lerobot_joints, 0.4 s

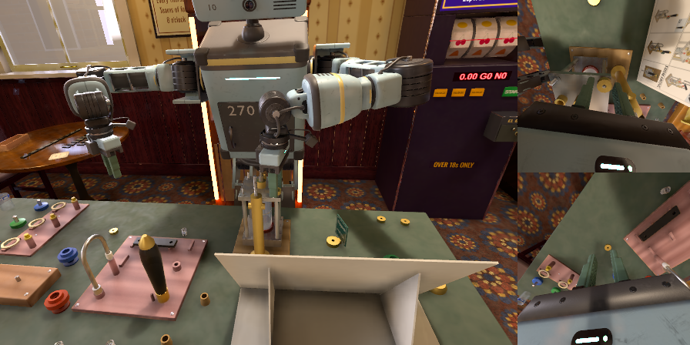R joints 118 88 -102 126 -92 87 -110, 346 -419 962, 0 0 -100, 53 85 0, 26. L joints 116 29 -98 110 92 -83 -19, 430 88 969, 0 0 -100, 98 -18 0, 34. Torso joints 453. Base. Camera 1042 137 1346, -87 -13 -47, -12 99 -5
{"right_j1.pos": 118.4, "right_j2.pos": 88.4, "right_j3.pos": -101.6, "right_j4.pos": 126.5, "right_j5.pos": -92.3, "right_j6.pos": 86.7, "right_j7.pos": -110.0, "right_grip.pos": 23, "left_j1.pos": 115.6, "left_j2.pos": 28.6, "left_j3.pos": -97.9, "left_j4.pos": 110.2, "left_j5.pos": 91.9, "left_j6.pos": -83.2, "left_j7.pos": -19.2, "left_grip.pos": 31, "t1.pos": 453.5, "forward.pos": 0.0, "left.pos": 0.0, "turn_left.pos": 0.0}

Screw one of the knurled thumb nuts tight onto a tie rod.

{"right_j1.pos": 118.5, "right_j2.pos": 88.4, "right_j3.pos": -101.5, "right_j4.pos": 126.5, "right_j5.pos": -92.2, "right_j6.pos": 86.8, "right_j7.pos": -110.0, "right_grip.pos": 23, "left_j1.pos": 116.5, "left_j2.pos": 28.7, "left_j3.pos": -98.8, "left_j4.pos": 110.1, "left_j5.pos": 92.8, "left_j6.pos": -82.3, "left_j7.pos": 30.5, "left_grip.pos": 31, "t1.pos": 452.9, "forward.pos": 0.0, "left.pos": 0.0, "turn_left.pos": 0.0}
